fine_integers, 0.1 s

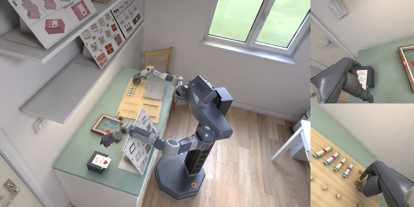R 346 -749 36, 8 -3 -100, 93 -36 9, 5, tips 15 32 124, 16 61 126, 6 44 74, -10 40 66, -22 39 59. L 691 42 202, 1 -14 -99, -100 8 -2, 64, tips 15 7 125, 15 -101 125, 6 -44 74, -9 -40 66, -21 -40 60. Base. Camera 694 877 1422, -24 -67 -70, -96 25 9
34589,-74901,3625,25395,17302,832,509,1511,3228,12447,1569,6113,12572,627,4361,7419,-972,3990,6623,-2151,3939,5908,69130,4228,20195,20694,-22370,1617,6406,1502,692,12458,1517,-10073,12534,626,-4355,7430,-950,-4029,6649,-2124,-3955,5963,0,0,0

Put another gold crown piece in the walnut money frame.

34538,-74935,3444,25393,17286,823,519,1533,3191,12450,1550,6029,12571,621,4289,7357,-976,4008,6558,-2104,3943,5917,69127,4241,20205,20697,-22376,1617,6354,1570,688,12433,1520,-10072,12545,627,-4365,7463,-950,-4030,6652,-2107,-3956,5974,-1,-6,-5
